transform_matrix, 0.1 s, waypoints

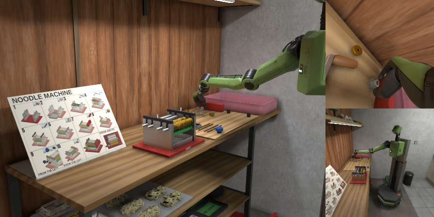R 469 -722 42, -35 -32 -88, 68 -74 0, 18, tips 15 24 125, 15 70 126, 7 43 74, -10 40 66. Base. Camera 606 1276 469, 6 -97 -22, -100 -6 0
matrix: 0.651 0.676 -0.347 0.469 0.596 -0.737 -0.318 -0.722 -0.470 0.000 -0.883 0.042; gripper: 0.018; thumb: 0.015 0.024 0.125; index: 0.015 0.070 0.126; middle: 0.007 0.043 0.074; ring: -0.010 0.040 0.066
base: 0.000 0.000 0.000

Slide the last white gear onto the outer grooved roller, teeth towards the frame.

matrix: 0.641 0.687 -0.341 0.470 0.606 -0.726 -0.324 -0.722 -0.470 0.001 -0.882 0.035; middle: 0.006 0.043 0.074; ring: -0.010 0.041 0.066
